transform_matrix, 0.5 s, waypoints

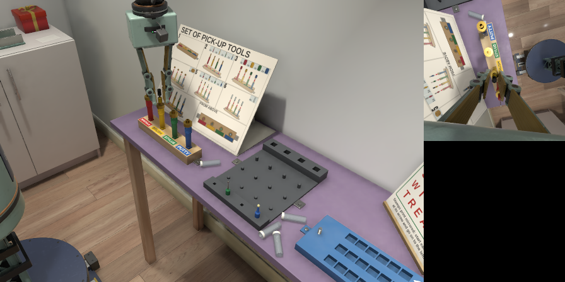R 559 -197 145, 1 -1 -100, -92 38 -1, 23. Camera 74 -961 637, 54 59 -59, 74 -67 1
matrix: -0.381 -0.924 0.008 0.559 -0.924 0.381 -0.012 -0.197 0.008 -0.012 -1.000 0.145; gripper: 0.023

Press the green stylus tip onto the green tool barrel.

matrix: -0.381 -0.924 0.008 0.555 -0.924 0.381 -0.012 -0.200 0.008 -0.012 -1.000 0.203; gripper: 0.026
